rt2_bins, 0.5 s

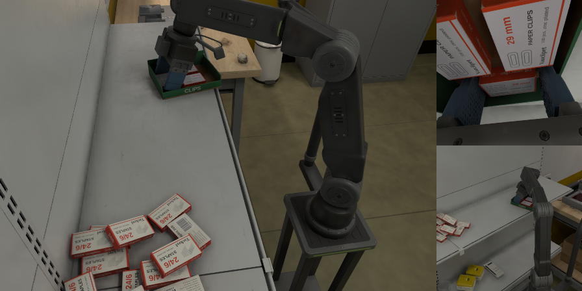R 384 -247 24, 37 10 -93, -25 97 0, 63. Camera 390 489 474, -13 -72 -68, -99 16 2

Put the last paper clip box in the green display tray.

0 103 135 173 128 128 128 0
